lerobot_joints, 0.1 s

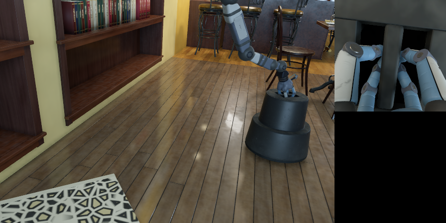R joints -86 21 59 -6 -52 133, 9 519 391, -3 46 -88, 75 -57 -33, 9, tips 0 -22 144, 12 9 143, 1 3 142, -6 -4 142. Torso joints 73. Base. Camera 1432 -776 1023, -87 28 -41, 29 96 5
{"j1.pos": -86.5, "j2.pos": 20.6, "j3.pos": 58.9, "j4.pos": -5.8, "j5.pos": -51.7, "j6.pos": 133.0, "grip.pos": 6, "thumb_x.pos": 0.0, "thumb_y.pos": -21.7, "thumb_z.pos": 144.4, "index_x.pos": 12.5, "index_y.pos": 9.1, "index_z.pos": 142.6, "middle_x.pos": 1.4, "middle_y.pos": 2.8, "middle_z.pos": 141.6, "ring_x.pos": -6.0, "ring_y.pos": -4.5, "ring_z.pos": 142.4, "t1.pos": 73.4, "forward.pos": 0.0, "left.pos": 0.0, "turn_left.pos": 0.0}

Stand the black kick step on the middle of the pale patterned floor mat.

{"j1.pos": -86.4, "j2.pos": 19.2, "j3.pos": 68.8, "j4.pos": -7.2, "j5.pos": -59.7, "j6.pos": 134.5, "grip.pos": 0, "thumb_x.pos": 0.0, "thumb_y.pos": -1.7, "thumb_z.pos": 133.4, "index_x.pos": -13.4, "index_y.pos": -0.4, "index_z.pos": 125.3, "middle_x.pos": 0.4, "middle_y.pos": -23.2, "middle_z.pos": 121.6, "ring_x.pos": 21.0, "ring_y.pos": -0.5, "ring_z.pos": 122.4, "t1.pos": 74.6, "forward.pos": -0.1, "left.pos": 0.1, "turn_left.pos": 0.0}
